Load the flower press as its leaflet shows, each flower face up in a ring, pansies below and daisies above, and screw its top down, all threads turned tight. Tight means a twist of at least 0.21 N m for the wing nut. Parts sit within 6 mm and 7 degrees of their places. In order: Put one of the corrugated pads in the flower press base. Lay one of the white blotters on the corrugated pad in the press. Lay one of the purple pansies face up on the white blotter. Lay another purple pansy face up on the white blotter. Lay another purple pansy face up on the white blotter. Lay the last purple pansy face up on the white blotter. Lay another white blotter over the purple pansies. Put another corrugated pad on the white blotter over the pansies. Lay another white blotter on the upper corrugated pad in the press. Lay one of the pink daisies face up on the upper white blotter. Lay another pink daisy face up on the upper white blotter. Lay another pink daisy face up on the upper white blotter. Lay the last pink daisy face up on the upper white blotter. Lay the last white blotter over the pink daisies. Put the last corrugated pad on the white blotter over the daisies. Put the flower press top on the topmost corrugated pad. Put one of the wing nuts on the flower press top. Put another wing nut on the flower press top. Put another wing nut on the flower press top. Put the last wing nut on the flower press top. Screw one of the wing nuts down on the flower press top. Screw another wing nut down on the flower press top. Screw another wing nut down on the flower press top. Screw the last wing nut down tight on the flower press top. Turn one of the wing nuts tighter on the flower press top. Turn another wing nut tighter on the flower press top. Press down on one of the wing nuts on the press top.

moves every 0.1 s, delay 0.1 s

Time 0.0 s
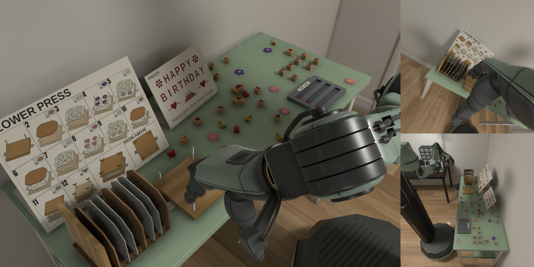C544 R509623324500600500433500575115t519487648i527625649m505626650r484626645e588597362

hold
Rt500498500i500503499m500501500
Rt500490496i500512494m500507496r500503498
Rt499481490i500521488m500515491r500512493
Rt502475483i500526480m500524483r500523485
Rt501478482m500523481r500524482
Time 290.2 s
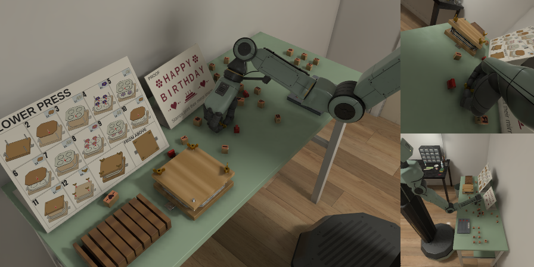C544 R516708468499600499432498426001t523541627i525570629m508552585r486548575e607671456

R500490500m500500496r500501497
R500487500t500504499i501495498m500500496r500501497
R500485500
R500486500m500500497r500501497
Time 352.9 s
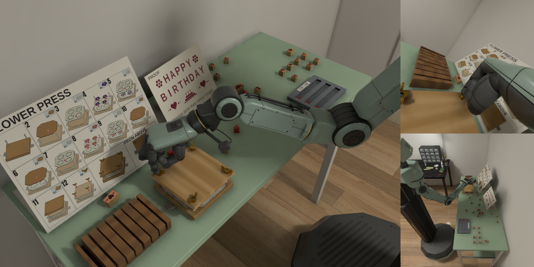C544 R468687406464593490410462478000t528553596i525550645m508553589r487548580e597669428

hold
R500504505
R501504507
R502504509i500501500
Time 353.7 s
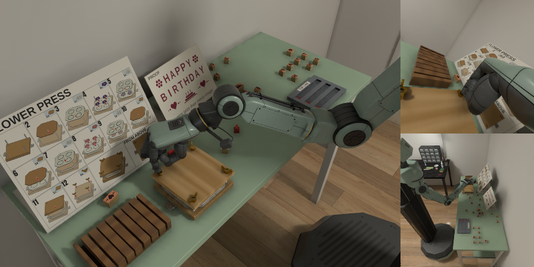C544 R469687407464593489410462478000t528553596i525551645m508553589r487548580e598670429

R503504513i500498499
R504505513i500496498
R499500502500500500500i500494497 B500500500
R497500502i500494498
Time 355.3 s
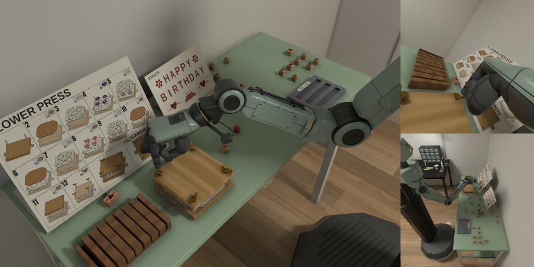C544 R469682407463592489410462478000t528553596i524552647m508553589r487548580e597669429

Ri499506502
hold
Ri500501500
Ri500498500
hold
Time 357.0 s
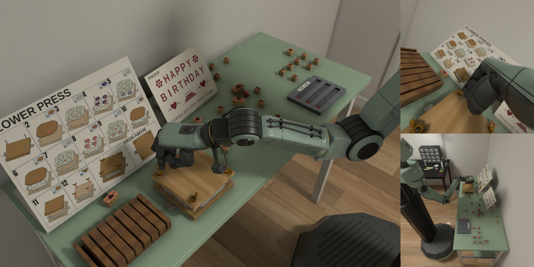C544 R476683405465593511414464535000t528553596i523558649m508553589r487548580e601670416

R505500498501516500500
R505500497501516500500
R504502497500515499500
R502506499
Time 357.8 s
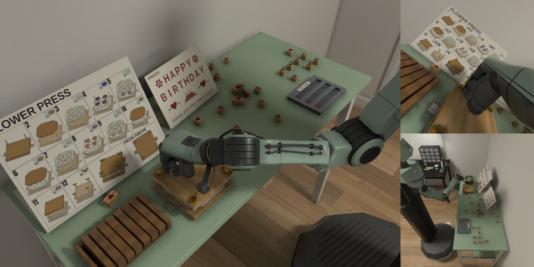C544 R478687405470593520425464556000t528553596i523558649m508553589r487548580e598667410

R495501496
R494500496500501500500
R492500496
R491500496
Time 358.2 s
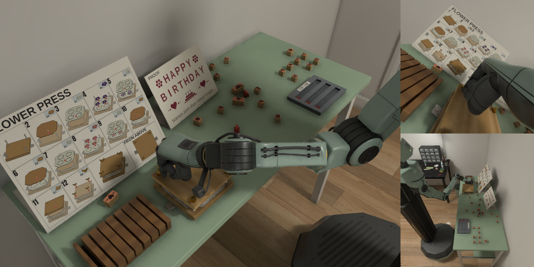C544 R476688403470593520426464556000t528553596i523557649m508553589r487548580e597666409

R492500495
R494499497
Ri500502501
hold
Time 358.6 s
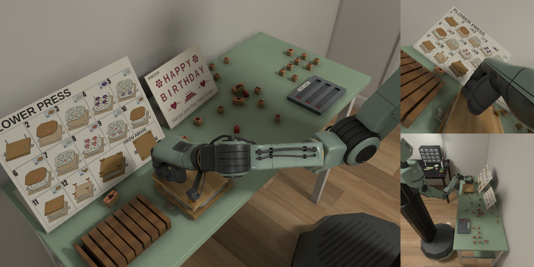C544 R473688402470593520426464556000t528553596i523556648m508553589r487548580e594664408

Ri500503501
R501500501i499503501
R504500500
R507497499i499503501
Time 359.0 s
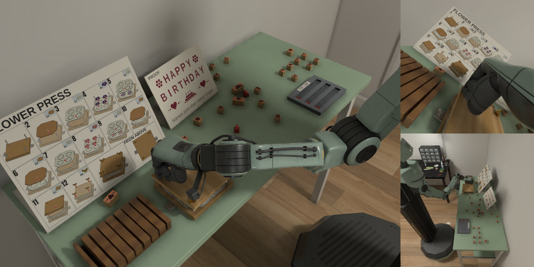C544 R474688402470593520426464556000t528553596i523557649m508553589r487548580e594664408

R507488500
R503483501500498500500i500499500
R500489502500491500500
R499498504500486500500
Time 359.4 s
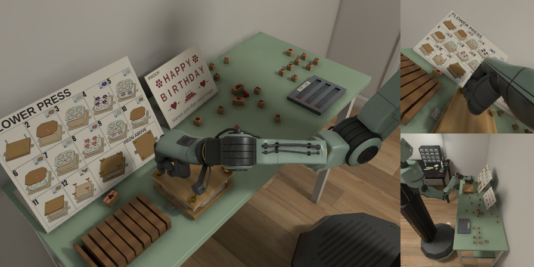C544 R475683402469593519424464554000t528553596i523559649m508553589r487548580e595665408

R498501506500484500500
R498500506500484501500
R498500505500484501500
R498500505500484501500
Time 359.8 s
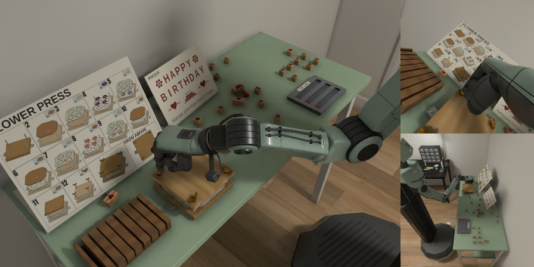C544 R474683404465593511412463531000t528553596i523558649m508553589r487548580e600670416

R498500505500484500500
R498500505499484500500
R498500505499484501500
R498501506499484501500
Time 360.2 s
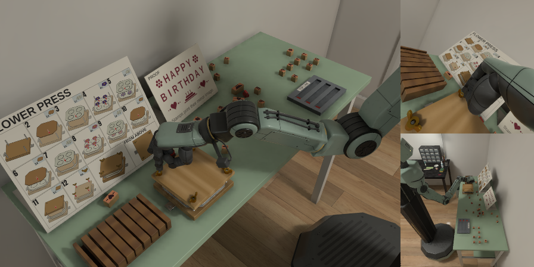C544 R473683405463593502408463509000t528553596i523558649m508553589r487548580e602672421

R497500506500484500500
R497500505500484500500
R497500505499484500500
R497500505499484501500
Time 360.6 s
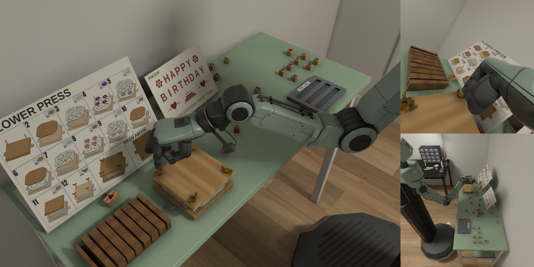C544 R472683407463593494408463489000t528553596i523558649m508553589r487548580e601671425

R497500505499484501500
R497501505499484500500
R497500505500484500500
R497500505500484500500
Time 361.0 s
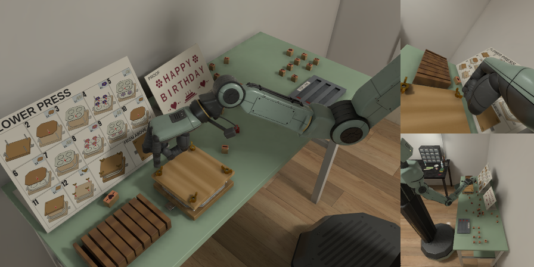C544 R471683409465592484415462465000t528553596i523558649m508553589r487548580e596669432

R497500505499484500500
R497500505499484500500
R497500505500484500500
R496500505500484500500
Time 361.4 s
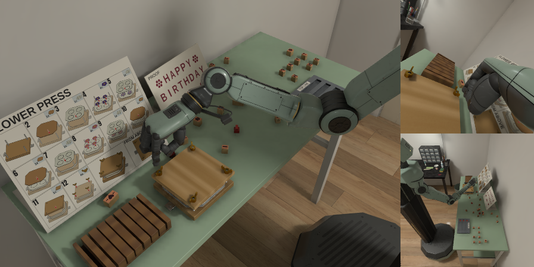C544 R470683411470592476426461445000t528553596i523558649m508553589r487548580e589663437

R496500504500484500500
R497501503500486500500
R499506502499492500500
R500511501
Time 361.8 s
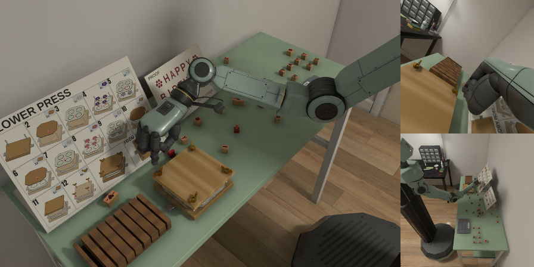C544 R468684412474592470438461432000t528553596i523558649m508553589r487548580e582657441

R500511499
R501508499
R504504500
R507501500
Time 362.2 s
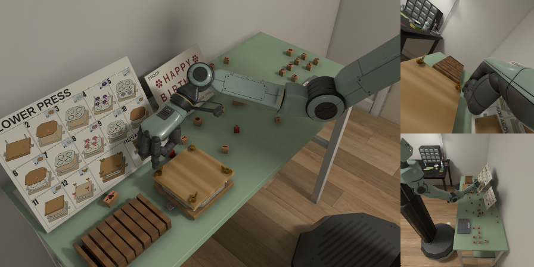C544 R469688411475592470438461432000t528553596i523558649m508553589r487548580e583657441

R509500498
R510500496
R510500496i500498499
R510500495
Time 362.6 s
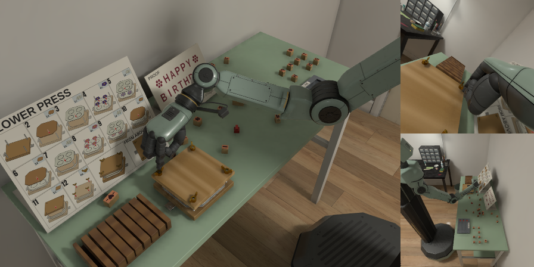C544 R472688411474592470438461432000t528553596i523560650m508553589r487548580e587661440

R508500495i500497499
R506500495500499499500i500500501
Ri500500501
Ri501496499
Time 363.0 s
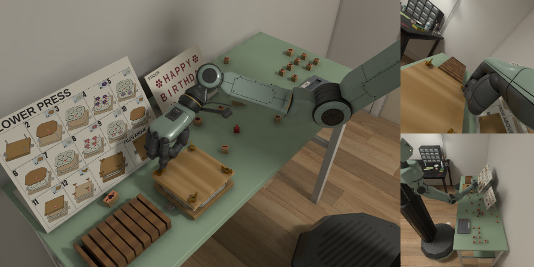C544 R474688411474592471438461432000t528553596i523560650m508553589r487548580e588662440

hold
R501500500i500499500
R499500503i501496499
R499500504500503500500
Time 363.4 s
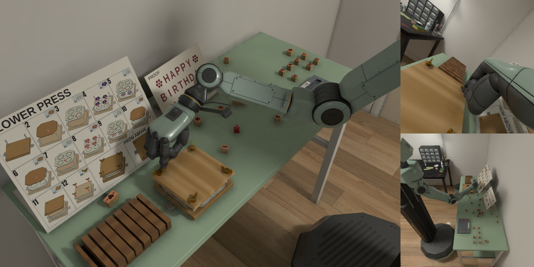C544 R474688411475592470438461432000t528553596i523558649m508553589r487548580e588662440

R499500503500509500500i500498499
R500500501500512500500i499501500
R501499500500513500500i500501500
R502500499500509500500i500501501
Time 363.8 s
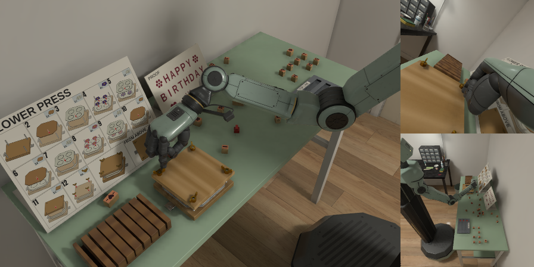C544 R474688412471592474428461443000t528553596i523556648m508553589r487548580e592666438

R502501497500504500500
R503501494i500499500
R503500492i500501500
R503499491i500499500
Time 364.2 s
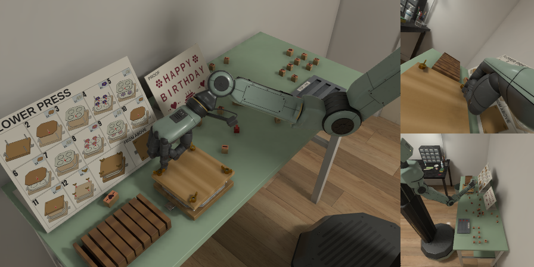C544 R474688410470592476426461446000t528553596i523557649m508553589r487548580e594667437

R504499490i500501500
R504500490
hold
R503501493i499503501
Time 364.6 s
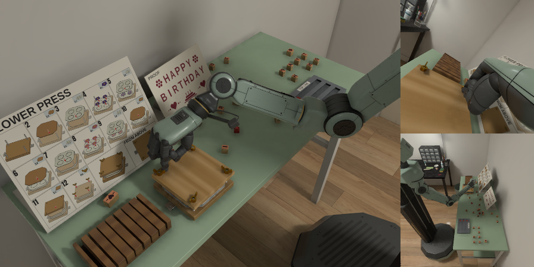C544 R475688409469592476425461446000t528553596i524555648m508553589r487548580e596668436

Ri499505502
hold
R501500496500501500500i499504502
R501500495500507500500
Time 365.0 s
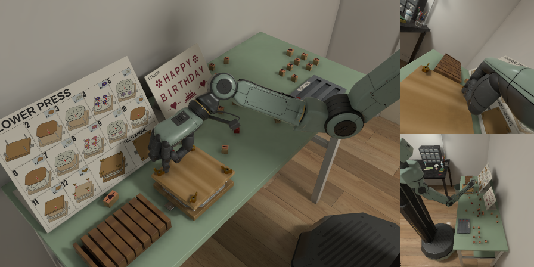C544 R476688408469592476425461446000t528553596i524555648m508553589r487548580e596668435

R501500493500514499500
R501499492500518499500i499505501
R501499492500519500500
R500499492500519500500i499506502
